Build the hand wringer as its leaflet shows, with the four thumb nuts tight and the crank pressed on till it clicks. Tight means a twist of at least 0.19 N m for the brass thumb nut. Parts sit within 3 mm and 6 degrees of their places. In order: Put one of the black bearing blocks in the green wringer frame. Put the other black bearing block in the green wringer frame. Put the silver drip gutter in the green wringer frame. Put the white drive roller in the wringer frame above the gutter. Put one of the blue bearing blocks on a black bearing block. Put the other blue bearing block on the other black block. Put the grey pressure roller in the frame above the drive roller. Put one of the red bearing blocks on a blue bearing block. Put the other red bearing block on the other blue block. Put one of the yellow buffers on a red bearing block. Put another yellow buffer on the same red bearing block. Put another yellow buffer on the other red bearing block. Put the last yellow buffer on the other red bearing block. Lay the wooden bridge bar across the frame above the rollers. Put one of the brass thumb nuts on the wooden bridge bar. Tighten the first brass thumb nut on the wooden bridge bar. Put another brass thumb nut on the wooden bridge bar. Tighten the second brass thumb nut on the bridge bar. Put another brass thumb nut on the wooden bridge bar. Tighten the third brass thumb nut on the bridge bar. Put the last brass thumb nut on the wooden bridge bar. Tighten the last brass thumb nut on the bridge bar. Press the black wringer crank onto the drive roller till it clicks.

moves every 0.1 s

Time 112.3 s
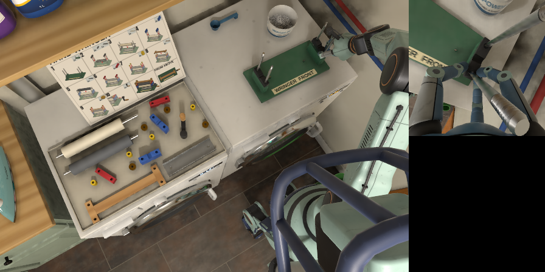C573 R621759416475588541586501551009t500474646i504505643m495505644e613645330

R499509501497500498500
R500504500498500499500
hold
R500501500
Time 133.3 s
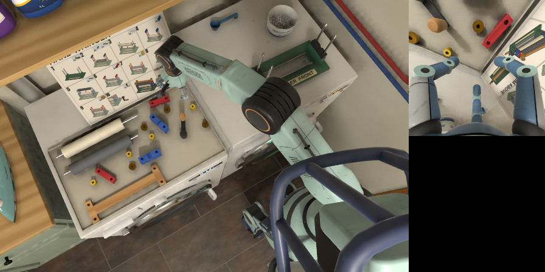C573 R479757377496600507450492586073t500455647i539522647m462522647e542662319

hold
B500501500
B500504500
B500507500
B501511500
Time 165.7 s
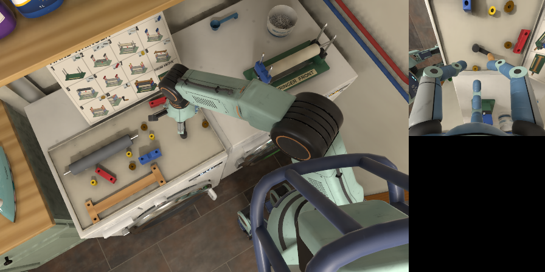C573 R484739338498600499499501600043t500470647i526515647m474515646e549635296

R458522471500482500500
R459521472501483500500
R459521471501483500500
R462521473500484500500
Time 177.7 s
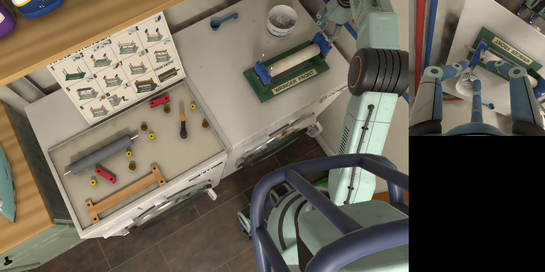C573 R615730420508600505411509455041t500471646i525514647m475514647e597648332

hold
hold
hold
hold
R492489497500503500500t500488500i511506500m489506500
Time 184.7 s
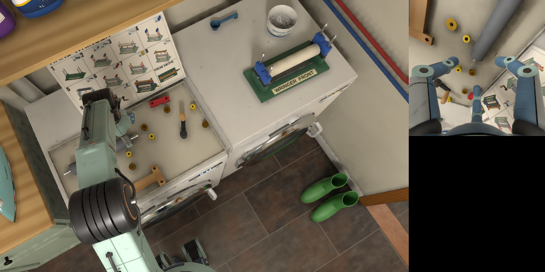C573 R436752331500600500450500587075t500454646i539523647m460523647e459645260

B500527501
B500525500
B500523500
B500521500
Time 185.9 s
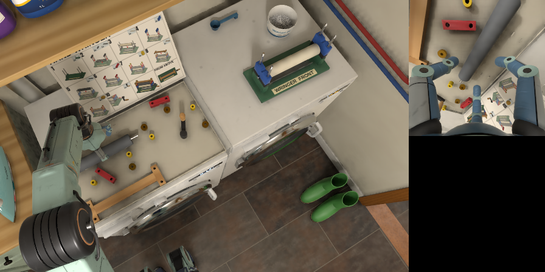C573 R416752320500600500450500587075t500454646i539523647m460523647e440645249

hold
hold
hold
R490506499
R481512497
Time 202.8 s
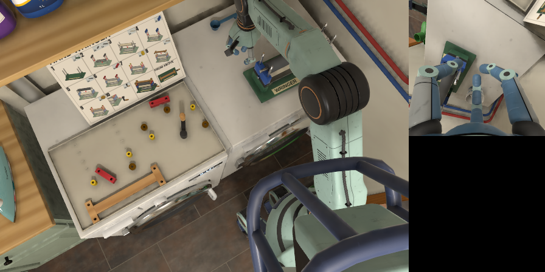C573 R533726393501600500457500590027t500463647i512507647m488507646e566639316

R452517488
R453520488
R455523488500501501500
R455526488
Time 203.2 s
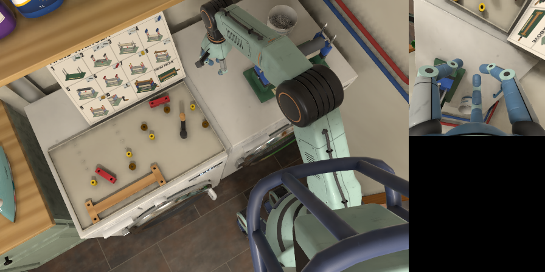C573 R512734387501600500459500591027t500463647i512507647m488507646e556645317

R456526488500501500500
R456526488500501500500
R455526488500501501500
R456526489500502501500
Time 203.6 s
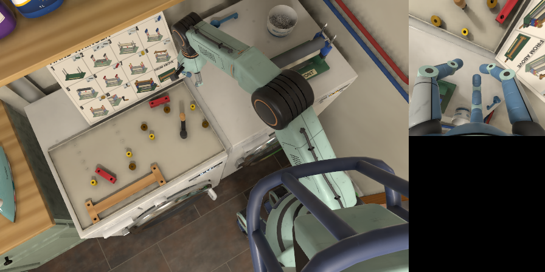C573 R492746382501600500461501592027t500463647i512507647m488507646e545654319

R456527489
R457526488500501501500
R462524489
R469522492500501501500
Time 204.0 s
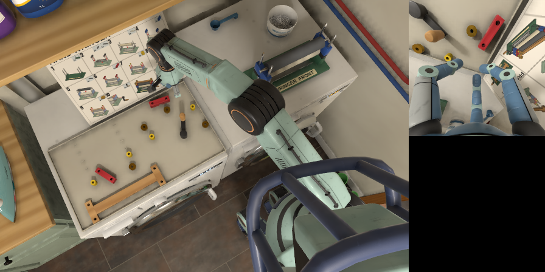C573 R474757377501600499463501593027t500463647i512507647m488507646e533668320

R478519495
R486516496
R494509498
R499503500
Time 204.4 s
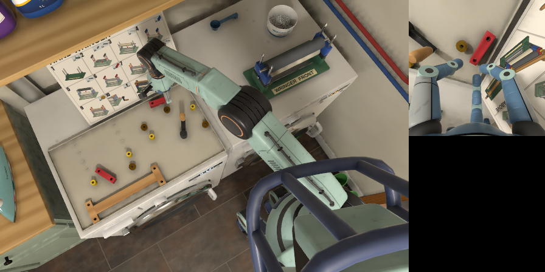C573 R467763375501600499463501593027t500463647i512507647m488507646e529675320

hold
hold
R500500500
hold
hold
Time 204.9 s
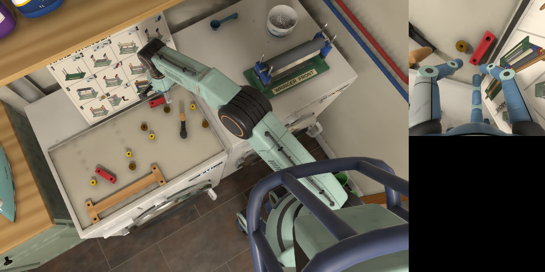C573 R467764375500600500463501593027t500463647i512507647m488507646e529675320

R498510500
R497519501501501501500
R497522501
R499519500500501500500
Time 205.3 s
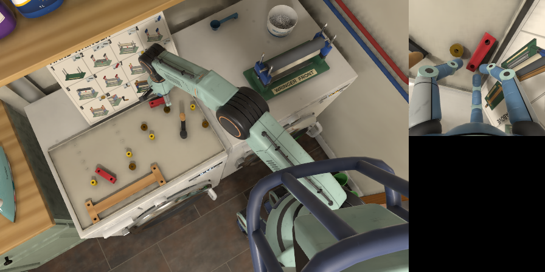C573 R466771375500600500464500593027t500463647i512507647m488507646e528678320

R500515500
R500511500
R500506500
Rt500497500
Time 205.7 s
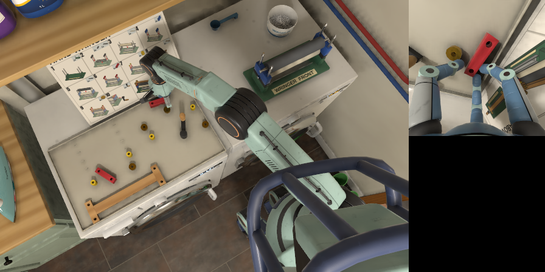C573 R466774376500600500465500594026t500465646i512507647m488507646e527681321

Rt500495501
Rt500493501
Rt500505500i497498499m502499500
R500500500t500512500i497498500
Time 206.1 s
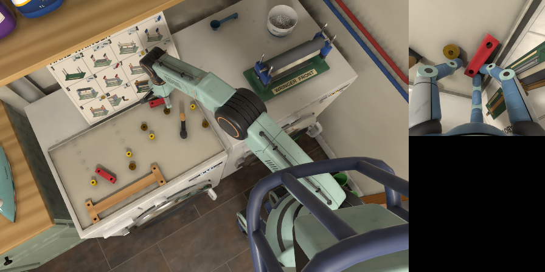C573 R466775375500600500465500594027t500461647i512507647m488507646e527681321

Rt500512500m502499500
Rt500512500
Rt500505500i498499499
Rt500509496i486492492m512493493
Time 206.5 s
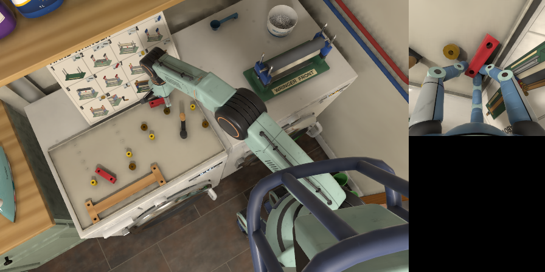C573 R466775375500600500465500594017t500474647i509507647m490507647e527681321

Rt500518491i475484481m524485482
Rt500525486i471481473m529482474
R501498500i474483476m526484477
R506486501500502500500t500526487i473482476m527483477
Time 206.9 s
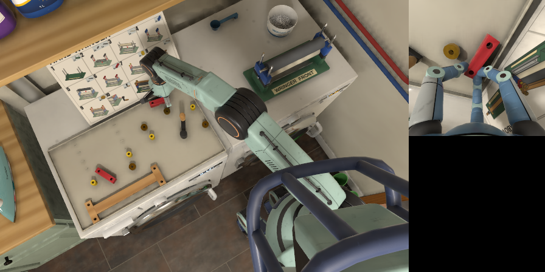C573 R467774375500600500465500594010t500475646i505505645m494505644e527681321

R514472504500504500500
R527466507500507500500
R537467509500510500500i473482475
R542468510500512500500m527483476
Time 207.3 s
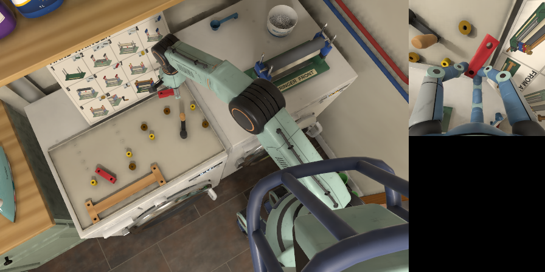C573 R477762378499600501474499597009t500475646i505505645m495505645e535667321

R543470510500513500500
R545471511499513499500
R545471511499512499500
R544471511500512499500
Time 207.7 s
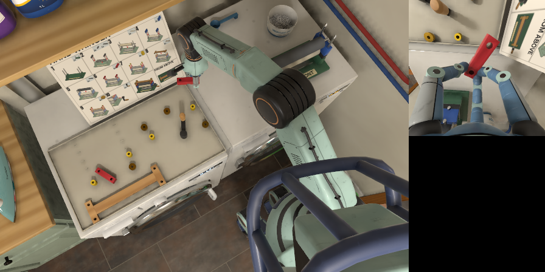C573 R499747384499600500495499600009t500475646i505505645m495505644e547653319

R544471510500513499500
R544471510499513499500
R544470511499513500500
R543471511500512500500
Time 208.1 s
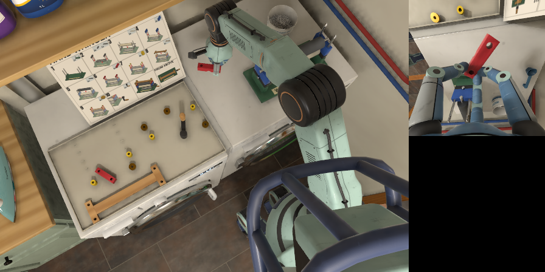C573 R518734388499600500515500599009t500475646i505505645m495505644e558644317

R544471511500512499500
R544471510499512499500
R544472511500513499500
R546475512500513499500
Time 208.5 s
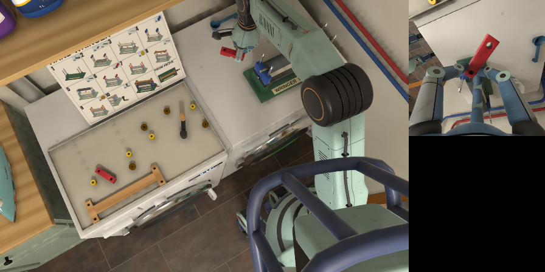C573 R535723392500600500531500595009t500475646i505505645m495505644e568637315

R547479512500512499500
R549485512500512500500
R550492512500512500500
R552498513499513499500
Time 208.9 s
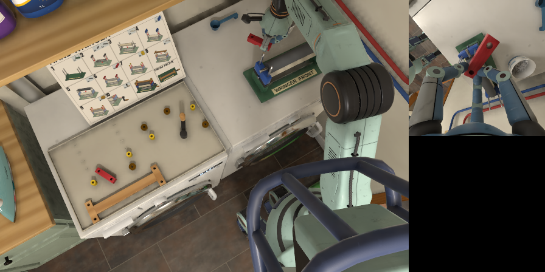C573 R559716398499600500550500586009t500475646i505505645m495505644e576635315

R552502513500513499500
R552504513500512499500
R552504513500512499500
R552504513500513499500
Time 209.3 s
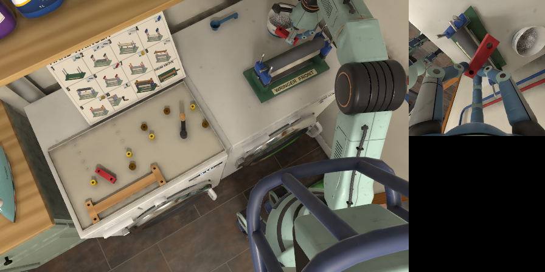C573 R582718404500600499566500575009t500475646i505505645m495505644e584637318

R552504513500513500500
R553504513500512500500
R552504513500512499500
R551504513501512499500
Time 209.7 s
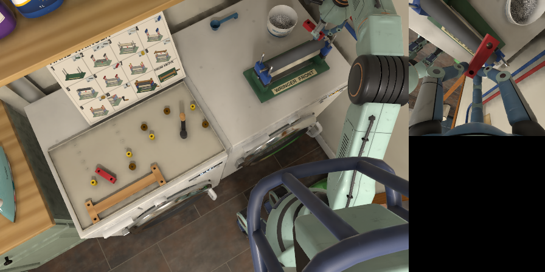C573 R605720410500600499579501562009t500475646i505505645m495505644e593641324

R550504512501512499500
R546505511500511499500
R539505510500509499500
R529507508500507499500
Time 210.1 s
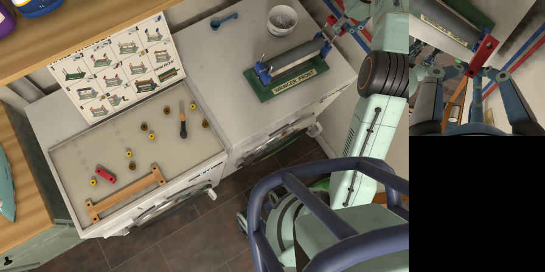C573 R622721414500600499587500550009t500475646i505505645m495505644e602648330

R519507504500505500500
R509505502
hold
R500500500501500499500
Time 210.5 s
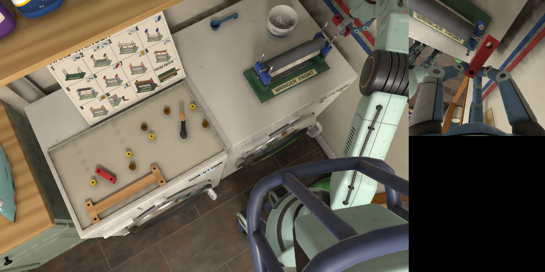C573 R627724415500600499589500546009t500475646i505505645m495505644e605650332

hold
hold
hold
R494501501500499501500
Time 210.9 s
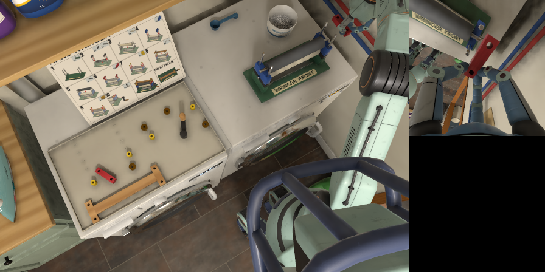C573 R627723415501600500589499546009t500475646i505505645m495505644e605650332

R488503502
R487504502500499501500
R490503502500499501500
R493504501500499501500
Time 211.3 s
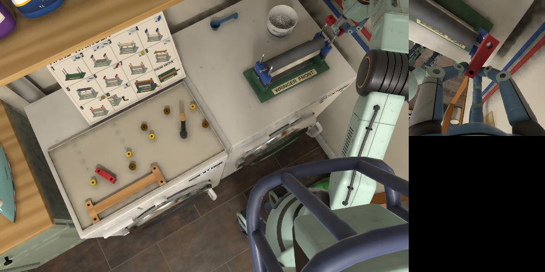C573 R622725416499600500588501548009t500475646i505505645m495505644e603650332

R496505500
R498504500
R499503500
R500504500
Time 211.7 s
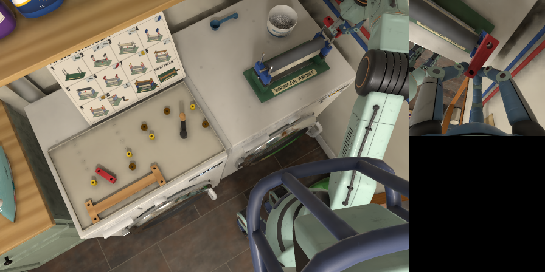C573 R621727416499600500588501548009t500475646i505505645m495505644e602650332

R500506500
R500508500
R500509500
R501509500
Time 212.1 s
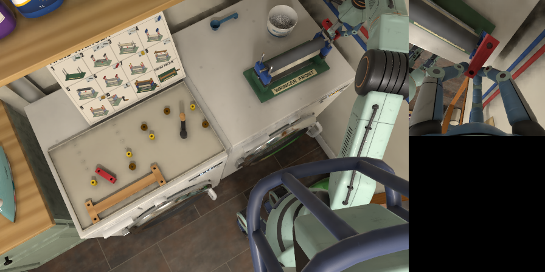C573 R621730416499600500588501548009t500475646i505505645m495505644e603651333

R501508500
R500505500
hold
R500500500
hold
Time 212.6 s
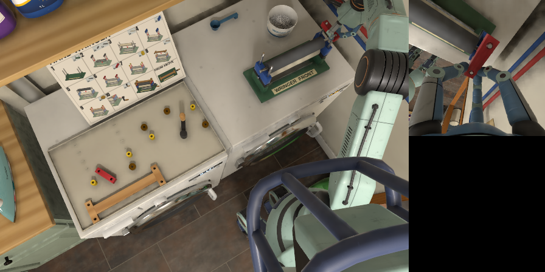C573 R621732416499600500588501548009t500475646i505505645m495505644e603651333

R500502500
R500511500
R500521500
R500524500
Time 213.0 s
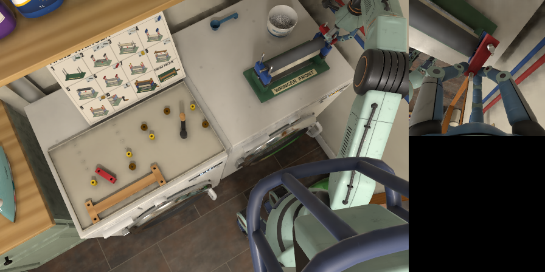C573 R621738416499600500588501548009t500475646i505505645m495505644e603652334

R500520500
R500515500
R500511500
R500507500
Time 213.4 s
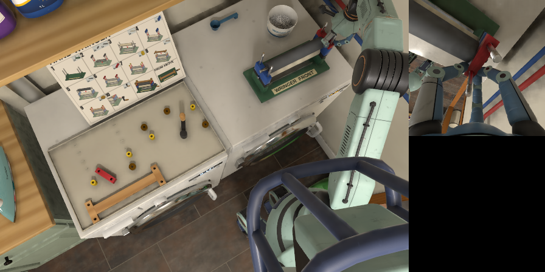C573 R621745416499600500588501548009t500475646i505505645m495505644e603654335

hold
hold
Rt500488500i507502502m494502502
Rt500486499
Rt500487499
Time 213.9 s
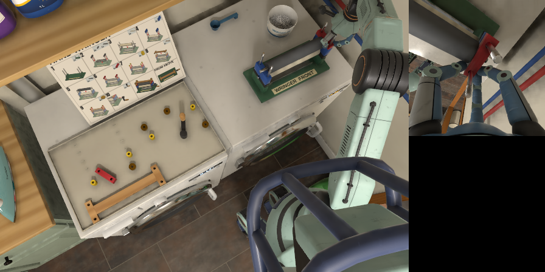C573 R622745416499600500588501548014t500471646i506505645m493505645e603655336

Rt500490499i506502501m495502501
Rt500499501i503501501m498501501
Rt500503501i501500500
hold
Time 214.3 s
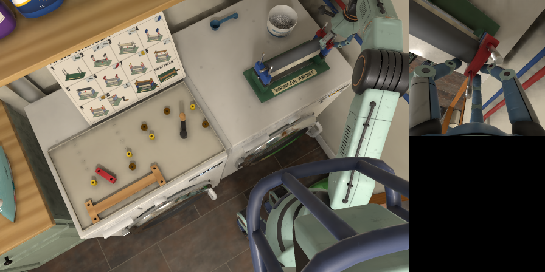C573 R621745416499600500588501548029t500461646i513507647m488507647e603655336

Rt500502501
Ri499500500
hold
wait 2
R502484501
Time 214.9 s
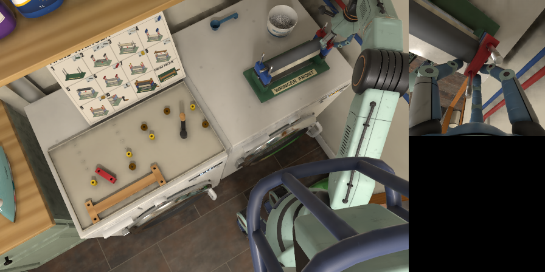C573 R621744416499600500588501548027t500463647i512507647m488507647e603655336

R502467501
R498455498
R490454494500499500500
R476464486500498500500
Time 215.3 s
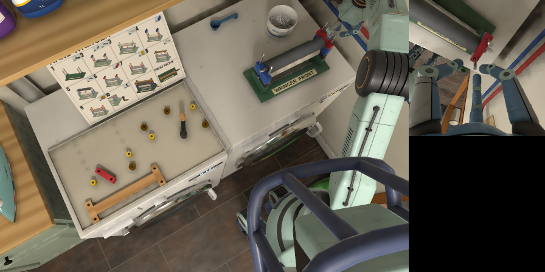C573 R619726414499600500587501549027t500463647i512507647m488507647e602649331

R463478478500496500500
R455489473500496500500
R454497472499496500500
R454500472499495501500
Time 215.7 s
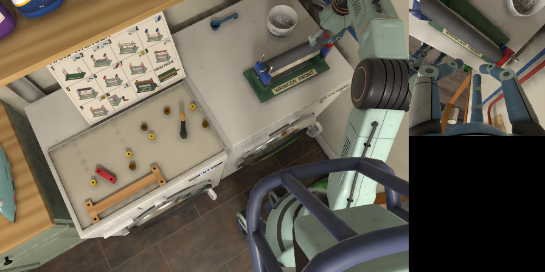C573 R602722404499600501585500553027t500463647i512507647m488507647e593637320

R454500472499496501500
R454500471500496500500
R454500472500496500500
R454500472499496500500
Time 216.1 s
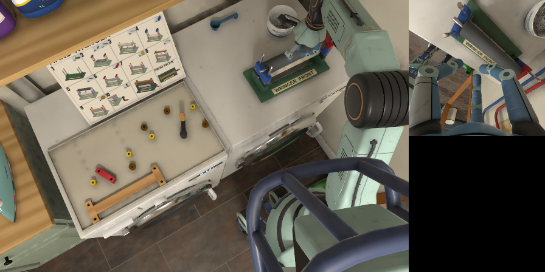C573 R580722390500600501581500559027t500463647i512507647m488507647e585630309

R453500472499495500500
R453500472500495501500
R454500472500496501500
R455501472499496501500
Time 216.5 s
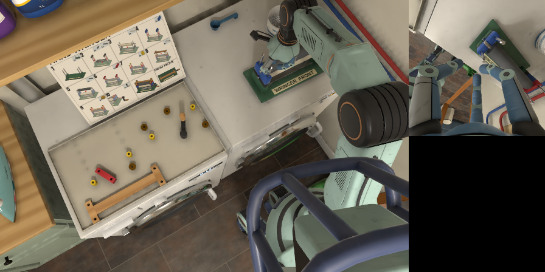C573 R559722378500600501576500565027t500463647i512507647m488507647e580626300

R454504472499496500500
R455508473499496500500
R455512473500495501500
R457516474500495501500
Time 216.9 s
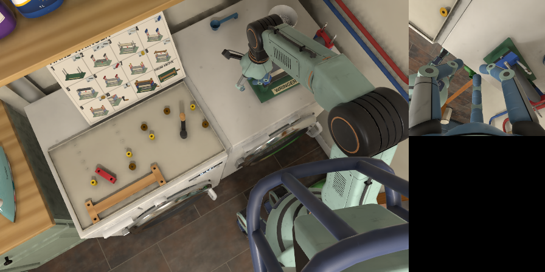C573 R539726366500600501571500570027t500463647i512507647m488507647e575625296

R457520474499496501500
R458522475499496501500
R458522475500496500500
R458523474500496500500
